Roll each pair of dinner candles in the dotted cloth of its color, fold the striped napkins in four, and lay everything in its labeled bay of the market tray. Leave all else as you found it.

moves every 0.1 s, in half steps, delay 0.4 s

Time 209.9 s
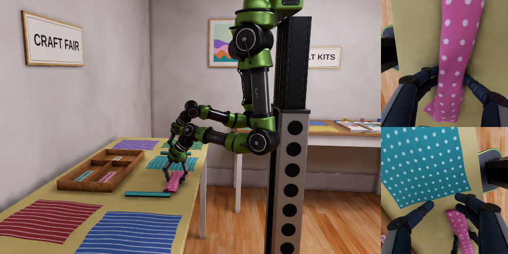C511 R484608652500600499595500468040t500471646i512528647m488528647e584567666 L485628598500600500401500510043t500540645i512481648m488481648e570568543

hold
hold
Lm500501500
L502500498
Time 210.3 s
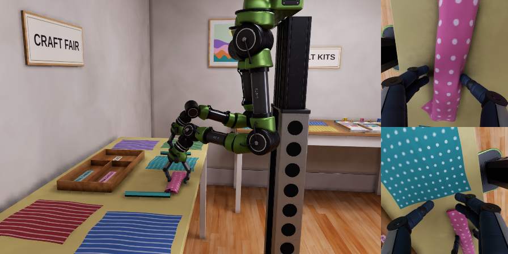C511 R484608652500600499595500468040t500471646i512528647m488528647e584567666 L485628598500600500401500510058t500538645i512463646m488462646e570568543

hold
hold
L502500500
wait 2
L500480500
L498460498
L491438493500494500500
L486432488500488500500
L481446478500476500500
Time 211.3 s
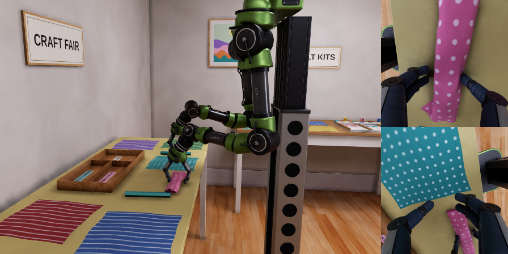C511 R484608652500600499595500468040t500471646i512528647m488528647e584567666 L485628598500600500401500510058t500538645i512463646m488463646e570568543

L478468473500466500500
L477484467498460500500
L475490463498456500500
L473492463498456500500
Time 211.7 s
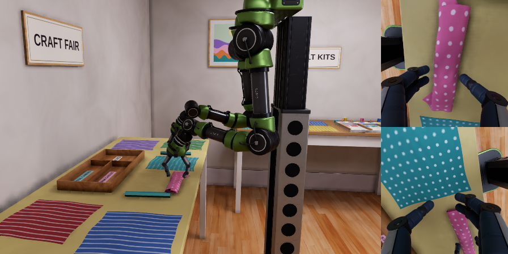C511 R484608652500600499595500468040t500471646i512528647m488528647e584567666 L483619597500600500400500507058t500538645i512463646m488463646e569568543

L473494461500456500500
L473494463500456500500
L473494461500456500500
L475494463498456500500
